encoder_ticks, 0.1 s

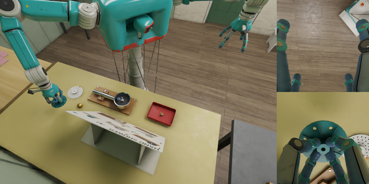R joints 70 117 -114 113 95 -44 -119, 222 -595 95, 1 -1 -100, -55 83 -1, 16, tips 0 -15 123, 16 0 123, 0 15 123, -14 0 122. L joints 75 70 -51 95 -83 106 -47, 466 347 326, -1 0 -100, 0 -100 0, 126, tips 0 73 123, 73 0 123, 0 -73 123, -73 0 123. Torso joints 540. Base. Camera 846 -366 792, -54 24 -81, 44 90 -2
2847,3376,746,3337,3130,1542,690,16,0,-15,123,16,0,123,0,15,123,-14,0,122,2905,2846,1464,3132,1103,3257,1512,126,0,73,123,73,0,123,0,-73,123,-73,0,123,540,0,0,2048

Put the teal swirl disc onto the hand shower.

2868,3405,798,3390,3120,1472,733,1,0,-4,118,-1,0,114,-1,-2,115,-1,0,116,2905,2846,1464,3131,1103,3257,1511,126,0,73,123,73,0,123,0,-73,123,-73,0,123,540,0,0,2048
